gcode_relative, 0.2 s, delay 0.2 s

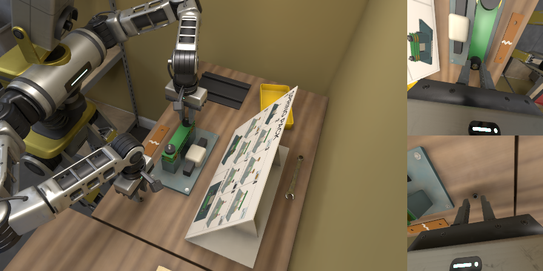R 382 -185 43, 0 0 -100, -8 -100 0, 26. L 422 62 126, 0 1 -100, -100 6 0, 21. Base. Camera 686 -518 823, -21 59 -78, 93 36 2

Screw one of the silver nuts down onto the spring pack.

T2 G91 G1 X0.0 Y-0.3 Z0.2 A0.0 B0.0 C25.0 S21.3
